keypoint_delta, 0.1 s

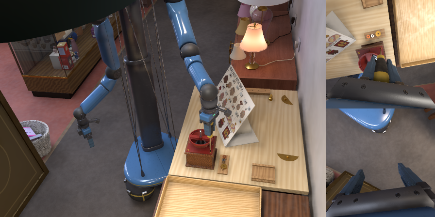R -617 1385 1510, 0 100 0, 53 0 -85, 94. L 113 1055 1157, 0 100 0, -60 0 -80, 30. Base. Camera 2111, -6 61 79, 99 10 0

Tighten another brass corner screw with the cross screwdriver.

R500500500 L499499499518500525482500477 B500500500
